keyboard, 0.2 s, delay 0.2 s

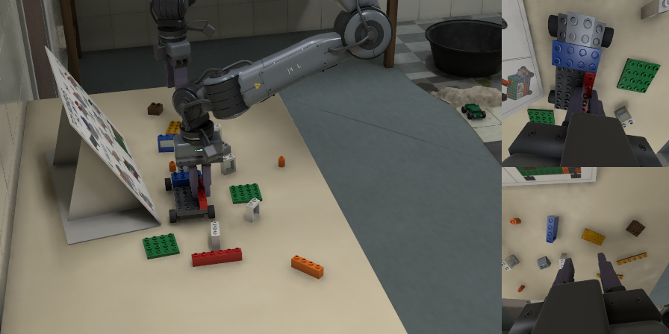R -201 798 1790, 0 100 0, -46 0 89, 45. L -128 875 1432, 0 100 0, 99 0 16, 14. Base. Camera 925, -1 50 87, 100 3 0

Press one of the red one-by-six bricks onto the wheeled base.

L> x14
